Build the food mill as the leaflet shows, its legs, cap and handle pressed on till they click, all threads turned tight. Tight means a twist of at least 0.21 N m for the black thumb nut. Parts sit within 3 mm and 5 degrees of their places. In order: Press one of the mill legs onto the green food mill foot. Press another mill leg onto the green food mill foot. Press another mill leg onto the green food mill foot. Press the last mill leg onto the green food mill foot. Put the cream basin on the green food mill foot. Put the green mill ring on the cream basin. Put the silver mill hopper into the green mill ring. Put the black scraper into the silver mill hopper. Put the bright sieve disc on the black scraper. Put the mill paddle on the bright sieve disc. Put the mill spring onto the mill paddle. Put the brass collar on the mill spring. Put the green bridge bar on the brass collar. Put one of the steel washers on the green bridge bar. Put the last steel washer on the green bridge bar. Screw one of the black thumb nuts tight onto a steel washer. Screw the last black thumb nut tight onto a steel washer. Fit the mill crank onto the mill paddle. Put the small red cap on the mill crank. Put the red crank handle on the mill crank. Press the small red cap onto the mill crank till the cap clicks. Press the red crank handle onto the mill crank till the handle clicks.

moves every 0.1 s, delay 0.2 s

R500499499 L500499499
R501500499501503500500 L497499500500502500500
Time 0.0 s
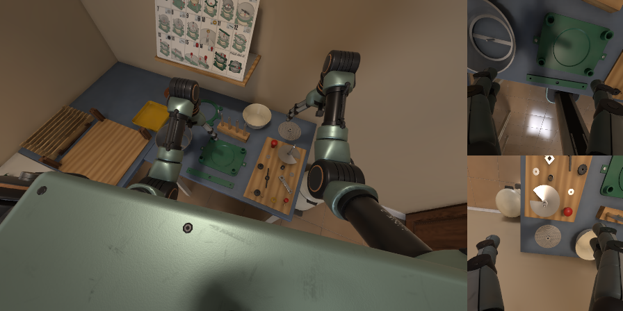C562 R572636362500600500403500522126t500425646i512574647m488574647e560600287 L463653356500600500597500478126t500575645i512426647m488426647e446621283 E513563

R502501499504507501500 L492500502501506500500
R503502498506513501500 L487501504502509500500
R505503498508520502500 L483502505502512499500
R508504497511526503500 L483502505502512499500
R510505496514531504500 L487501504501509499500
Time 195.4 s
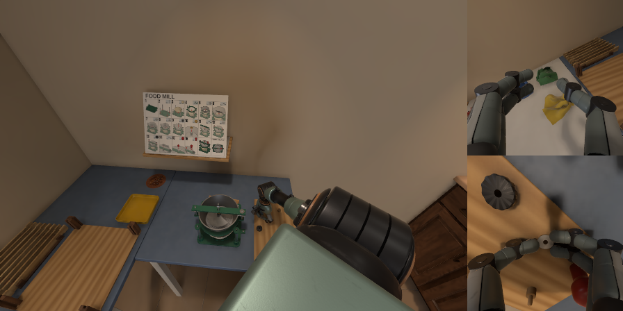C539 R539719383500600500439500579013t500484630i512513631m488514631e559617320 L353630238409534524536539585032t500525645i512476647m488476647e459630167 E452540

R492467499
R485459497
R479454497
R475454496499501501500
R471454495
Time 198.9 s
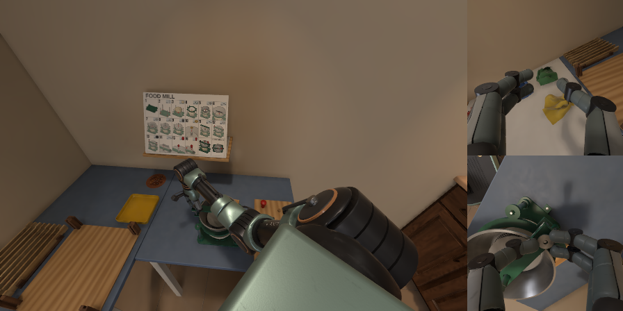C539 R456673370500600500438500579013t500484630i512513630m488514631e512620314 L354630237409534524536539585032t500525645i512476647m488476647e459630166 E452540

hold
hold
hold
R501501500
R501503500t500502498i500499500m500498499
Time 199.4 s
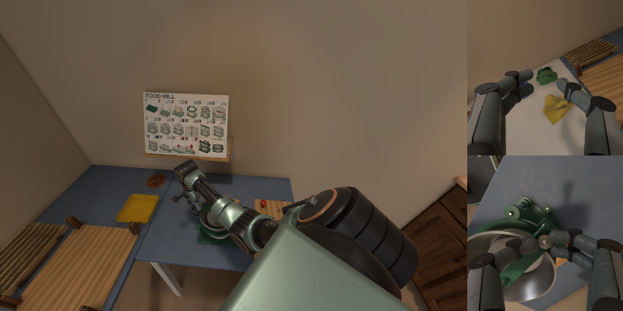C539 R456674370500600500438500579013t500484630i512513630m488514631e512620313 L354630237409534524536539585032t500525645i512476647m488476647e459630166 E452540

Rt500501500m500499500
R500499499t500499500i500501500m500501500
Rt500498500i500503500m500502500
Rt500496500i500504500m500504500
Rt500495500i500505500m500505500
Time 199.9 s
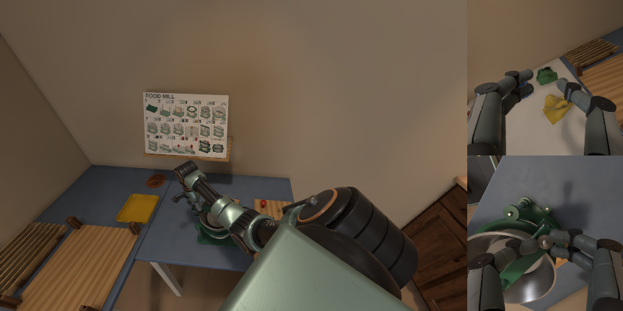C539 R456675370500600500438500579014t500483630i512514630m488514631e512620314 L354630237409534524536539585032t500525645i512476647m488476647e459630166 E452540

Rt500495500i500505500m500505500
hold
Rt500499500
R501498499t500501500
R501491499
R501485499
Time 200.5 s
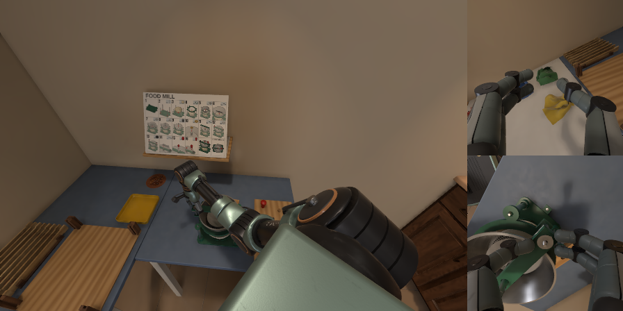C539 R456675370500600500438500579025t500478629i512520631m488520631e512620313 L354630237409534524536539585032t500525645i512476647m488476647e459630166 E452540

R501483500
R501485500
R501491499
R501496499
hold
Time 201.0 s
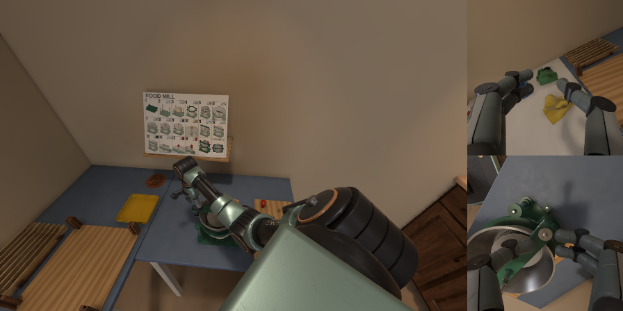C539 R456668370500600500438500579024t500479629i512520631m488520631e512620314 L354630237409534524536539585032t500525645i512476647m488476647e459630166 E452540

hold
Rt500498502i500502502m500502502
Rt500488511i500513511m500513511
Rt500470517i500533517m500533517
Rt500456515i500542515m500542515
Rt500460507i500538507m500538507
Rt500473500m500522500
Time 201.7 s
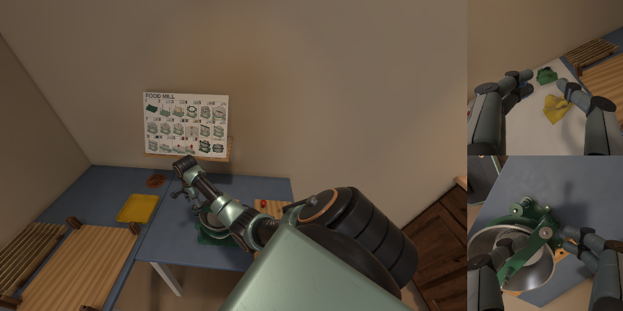C539 R456668370500600500438500579077t500453646i512547647m488547647e512620314 L354630237409534524536539585032t500525645i512476647m488476647e459630166 E452540

Rt500487498i500514498m500513498
Rm500507498
Rt500498499i500504499
R503497498500498500500t500508499i500492499m500492499
R506494495500493502500t500511500i500488500m500489500
